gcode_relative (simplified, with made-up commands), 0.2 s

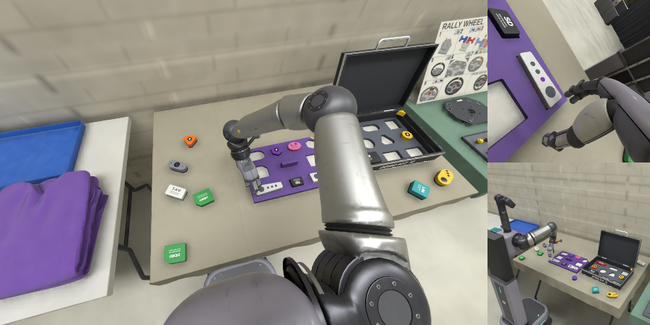R 411 -121 57, 0 0 -100, -97 -22 0, 61, tips 12 2 104, 20 76 105, 5 76 105, -8 33 55. Base. Head -14 57. Camera 119 -21 663, 52 -13 -84, -25 -97 0

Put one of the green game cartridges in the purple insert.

G91 G1 X0.0 Y-0.5 Z-0.1 A0.0 B0.0 C0.0 S61.1
M100 (base) 0.0 21.6 0.0
